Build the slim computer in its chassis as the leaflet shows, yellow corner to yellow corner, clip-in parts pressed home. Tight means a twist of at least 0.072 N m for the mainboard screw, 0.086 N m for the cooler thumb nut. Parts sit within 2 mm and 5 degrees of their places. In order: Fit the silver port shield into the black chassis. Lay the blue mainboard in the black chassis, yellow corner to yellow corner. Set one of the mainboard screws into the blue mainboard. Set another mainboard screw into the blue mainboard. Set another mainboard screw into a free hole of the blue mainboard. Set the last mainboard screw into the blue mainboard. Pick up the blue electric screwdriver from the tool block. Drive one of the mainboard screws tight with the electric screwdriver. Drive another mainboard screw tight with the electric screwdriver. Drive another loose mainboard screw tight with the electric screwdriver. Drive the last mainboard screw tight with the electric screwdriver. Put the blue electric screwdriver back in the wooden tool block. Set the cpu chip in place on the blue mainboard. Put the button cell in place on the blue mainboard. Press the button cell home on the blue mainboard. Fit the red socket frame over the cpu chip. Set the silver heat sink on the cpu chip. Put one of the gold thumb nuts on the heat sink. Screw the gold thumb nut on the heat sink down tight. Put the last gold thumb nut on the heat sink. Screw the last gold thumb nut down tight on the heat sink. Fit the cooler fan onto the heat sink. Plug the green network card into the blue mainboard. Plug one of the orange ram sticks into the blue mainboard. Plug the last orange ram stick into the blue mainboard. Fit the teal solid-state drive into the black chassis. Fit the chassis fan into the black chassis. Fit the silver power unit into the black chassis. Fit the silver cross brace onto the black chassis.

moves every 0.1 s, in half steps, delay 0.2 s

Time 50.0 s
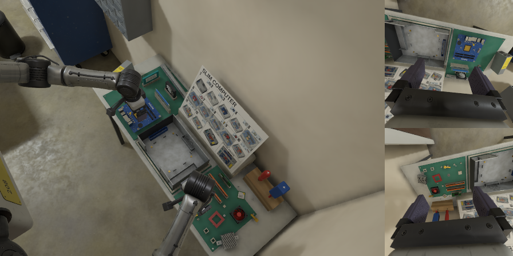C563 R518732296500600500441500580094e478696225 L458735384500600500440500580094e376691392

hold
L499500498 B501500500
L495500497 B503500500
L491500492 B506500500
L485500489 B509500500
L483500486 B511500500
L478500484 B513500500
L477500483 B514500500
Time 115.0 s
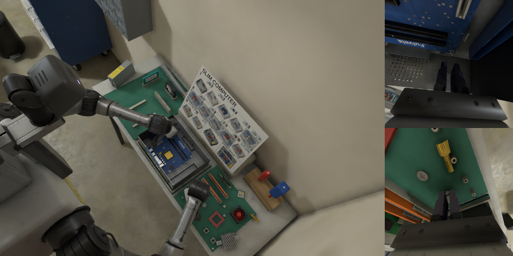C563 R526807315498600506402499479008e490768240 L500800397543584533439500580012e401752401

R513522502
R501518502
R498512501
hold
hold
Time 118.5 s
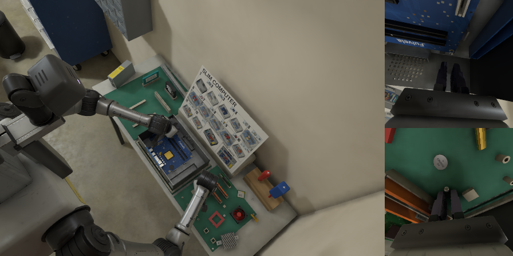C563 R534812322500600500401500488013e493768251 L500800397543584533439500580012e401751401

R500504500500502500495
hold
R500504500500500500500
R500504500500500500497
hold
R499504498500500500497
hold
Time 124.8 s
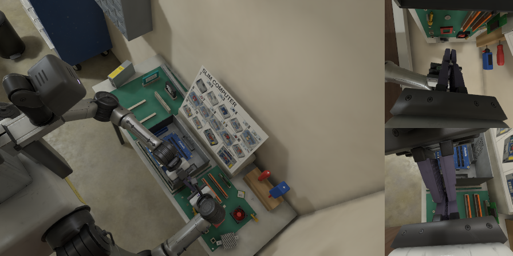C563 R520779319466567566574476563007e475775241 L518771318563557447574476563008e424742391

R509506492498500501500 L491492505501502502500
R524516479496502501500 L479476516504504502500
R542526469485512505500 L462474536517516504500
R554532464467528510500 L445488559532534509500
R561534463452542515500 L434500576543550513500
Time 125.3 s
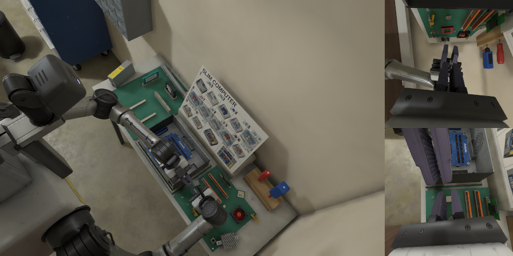C563 R524782316466568565575478562014e476775240 L515768320561559447576476560008e423741394

R562534465448550516500e548474485 L430504584544558517500
R564536463447554512500e549474486 L426504583540564518500
R564534460447556509500e541480499 L428504581533568519500
R561532463451560505500 L426504583526572520500
R562532465453562501500 L426502586521574521500
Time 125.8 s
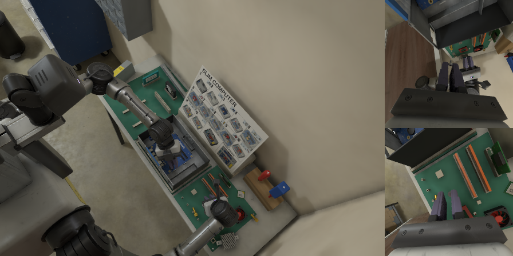C563 R540791306479588542595509529014e486770237 L498768339527583451596473509008e421720410

R564532463455562497500 L425502584514574522500
R562532462457562493500 L426502583507574523500
R555528466462556490500e512496532 L425514584501572526500
R541522475472544490500 L429532580495570525500
R527514485482530492500 L441560567493556522500e500518494
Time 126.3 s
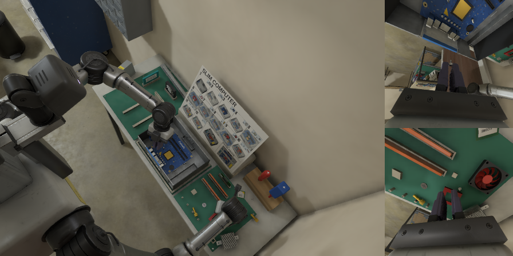C563 R556799296495599510595508469014e494767242 L479769361481590460584493446008e417712417

R512506492 L465590539495534515500e506538482
L483608517497516508500e510552472
L494606505
L498590501
L500568500
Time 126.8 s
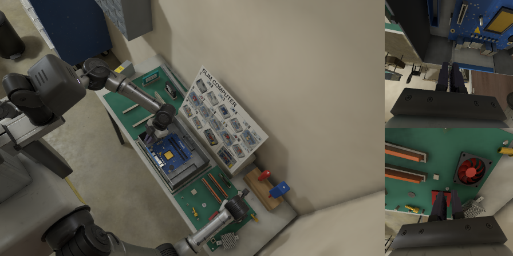C563 R561801293500600500588500453014e495766246 L468789372456583466561500421008e417719414

L500546500
hold
hold
hold
hold
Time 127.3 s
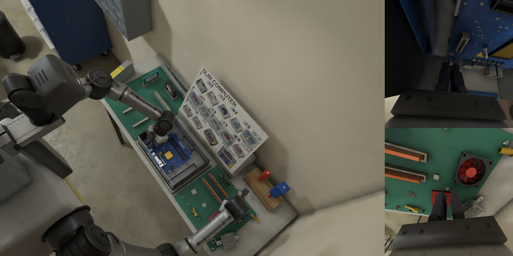C563 R560801293500600500588500453014e495766246 L468802372456584467561500421008e418728409

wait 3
L496512498
L495520497
L495518497500502500500
L499510498
L500508500
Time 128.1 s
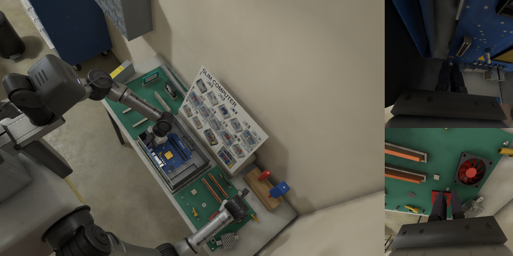C563 R560801294500600500588500453014e495766246 L468804372456584467561500421008e418729409

L500512500
hold
hold
hold
L500500500500500500504
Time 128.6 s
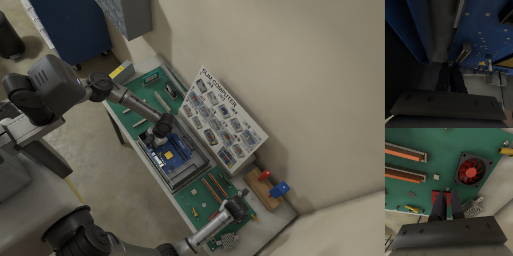C563 R560801293500600500588500453014e495766246 L467806372456584467560500420008e418730407

hold
hold
hold
hold
hold
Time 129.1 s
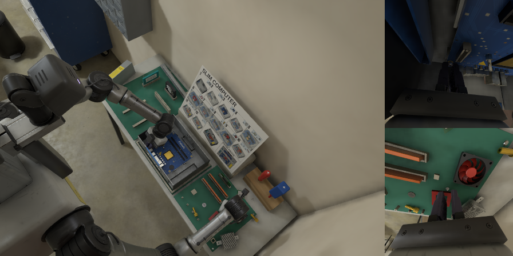C563 R560801294500600500588500453014e495766246 L467806372456584467560500420008e418730407

R491488502503500500500 L500488500
R473470505510498496500 L500468500e500474516
R450448509518496493500 L500448500e498466523
R430430514521494490500 L500436500
R422418517525494489500 L498434501500500500500
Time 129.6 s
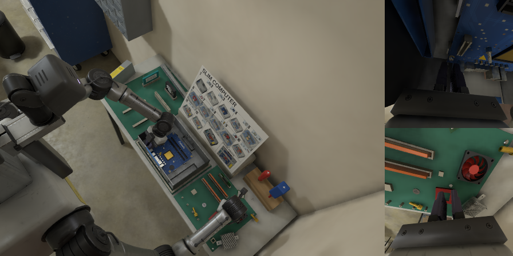C563 R557797294502600505589501454014e493767245 L467802372456584467560500420012e418728409

R418412518526492488500 L497434505502500499500
R419412517526492488500e453518485 L485438519505500493500
R418414516526494488500e458514491 L469442540511500485500
R427424516523494490500e465514499 L455448561517498477500
R442440513518494493500e474510504 L445454574520498474500
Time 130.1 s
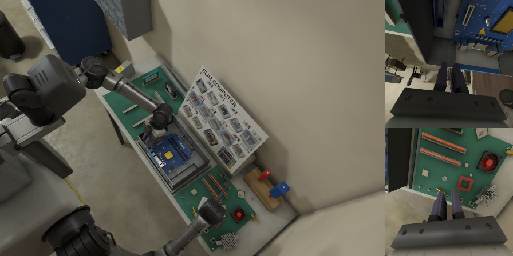C563 R537775298512595528591500459014e480773239 L465785375460586470560500420012e414719416

R464462507512496495500e485506505 L444454578522500473500
R484482503 L444454578522500470500
L442454577522500470500
L444454575522498473500e390454529
L453460568519498476500
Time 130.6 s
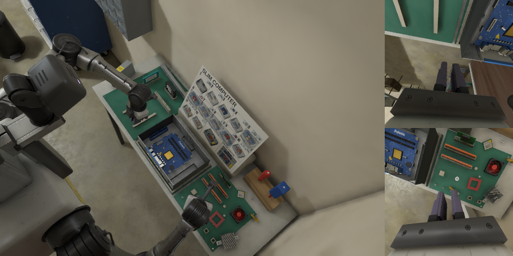C563 R526764300516591539593500462014e474776239 L451773394483598487561500421012e390705431

L462470551514500483500
L477482531509500489500
L491492514
hold
hold
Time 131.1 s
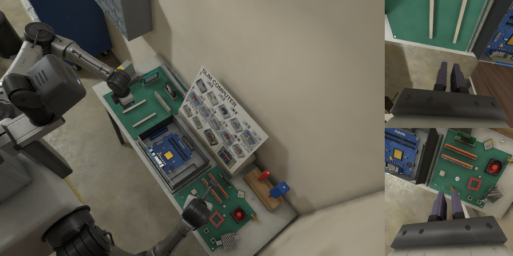C563 R526764301516591539593500462014e474776240 L441765407500600500562500421012e368698435

hold
R500504500 L500504500
R500514500e499514498 L500514500e500512500
R500530500e500530500 L500528500e500528500
R500544500e500542500 L499542498e500542500
R500552500e495546497 L500552497e500548500
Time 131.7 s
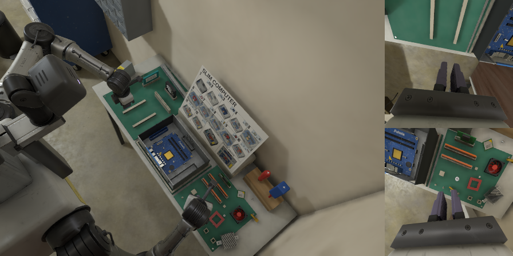C563 R526765301516591539593500462014e474776239 L441766408500600500562500421012e367698435

R500552500e493546498 L502552499e500548500
R500548500e496544498 L500550500e500546500
R500544500e499542498 L501544502e498542501
R500540500e500542500 L500542500e498540501
R500540500e501542502 L500538500e498540501
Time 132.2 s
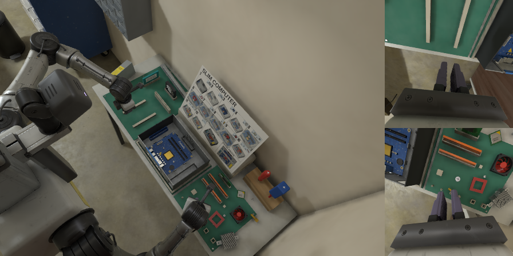C563 R526778301516591539593500462014e473788239 L441778407500600500562500421012e368710435

R500540500e501542502 L500538500e497540500
R500540500e500542500 L501540502e498540501
R500540500e500542500 L500540500e498540501
R500534500e504540502 L500536500e497538500
R500524500e508536503 L500524500e496530501
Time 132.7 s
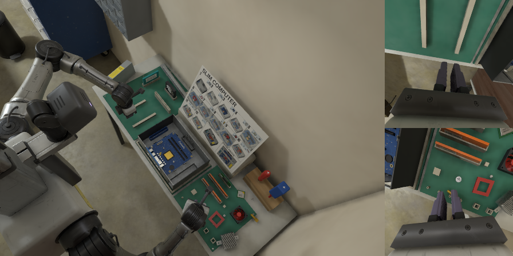C563 R526788301516591539593500462014e473799239 L441788407500600500562500421012e368721435

hold
hold
hold
hold
hold
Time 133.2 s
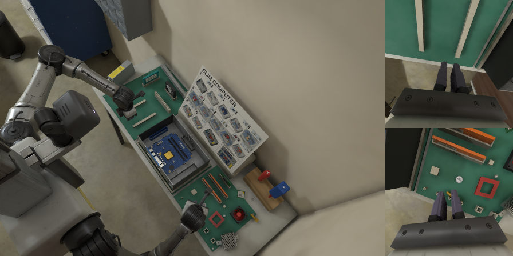C563 R526794301516591539593500462014e475805240 L441794407500600500562500421012e367727435

R519508494502506499516
R543514489504512499500
R566522482506518498500
R582526479506522498500
R589530478506524495500e514494498
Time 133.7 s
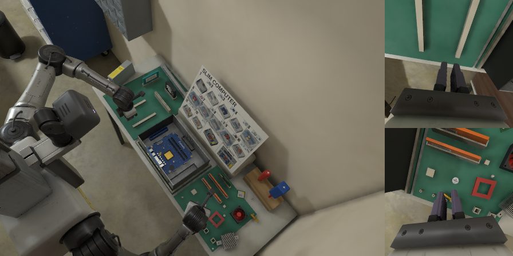C563 R530795299518590539591500459015e474805239 L441794407500600500562500421012e367727435

R588530476506524495500e516494500
R569524479507518496500e513496502
R549516486506514498500e510498505
R526508493
hold
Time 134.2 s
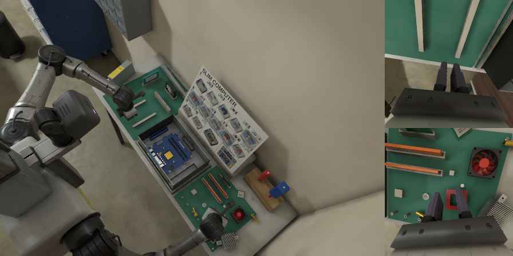C563 R551802294528587540582501442030e478804240 L441794407500600500562500421012e367727435

hold
hold
R500502500
hold
hold
hold
R500500500500500500492
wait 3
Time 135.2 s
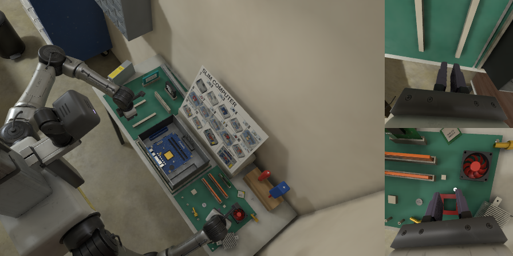C563 R554804293530587540580501440030e479804240 L441794407500600500562500421012e367727435

R500500500500500500492
hold
R500500500500500500494
hold
hold
